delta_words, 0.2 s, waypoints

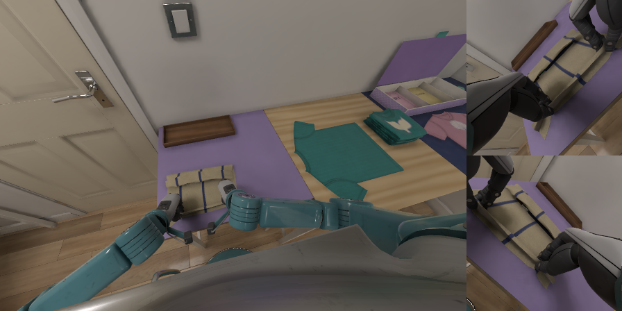R -23 553 196, 0 100 0, -33 0 94, 0, tips 15 38 125, 22 49 125, 4 48 125. L -186 554 152, 0 100 1, 12 1 -99, 0, tips 15 -37 125, 22 -50 126, 4 -48 125. Base. Camera 569, 0 81 58, 100 0 0

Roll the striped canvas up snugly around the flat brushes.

R right 1 down 4 away 1 tipaway 0t504532485i496480490m501490495 L left 1 down 5 away 1 tipaway 0t503470487i496520490m501510495 B500500500
